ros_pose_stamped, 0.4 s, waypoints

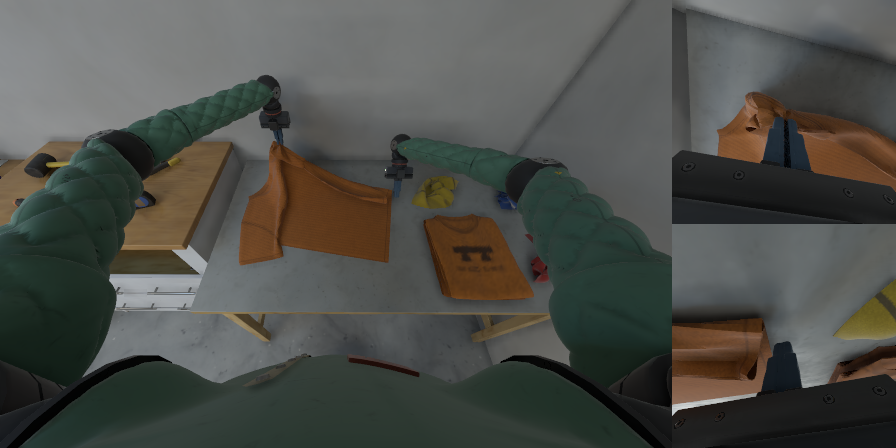R 847 -271 827, -56 1 -83, -1 -100 0, 0. L 1006 240 992, 3 0 -100, 0 -100 0, 3. Base. Head 0 53. Camera 146 -2 1553, 60 0 -80, 0 -100 0
right_pose: {position: {x: 0.8474, y: -0.2714, z: 0.8275}, orientation: {x: -0.956, y: 0.003, z: 0.293, w: 0.002}}
right_gripper: {position: 0.0000}
left_pose: {position: {x: 1.0056, y: 0.2396, z: 0.9919}, orientation: {x: -1.000, y: 0.001, z: -0.015, w: 0.002}}
left_gripper: {position: 0.0033}
base: {forward: 0.0000, left: 0.0000, turn_left: 0.000}
head: {pan: 0.000, tilt: 0.919}

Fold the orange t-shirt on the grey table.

right_pose: {position: {x: 0.8333, y: -0.2710, z: 0.8281}, orientation: {x: -0.973, y: 0.003, z: 0.230, w: 0.001}}
left_pose: {position: {x: 0.9353, y: 0.2420, z: 0.9699}, orientation: {x: -0.990, y: 0.000, z: -0.138, w: 0.000}}
left_gripper: {position: 0.0000}
base: {forward: 0.0000, left: 0.0000, turn_left: -0.001}
head: {pan: -0.001, tilt: 0.919}
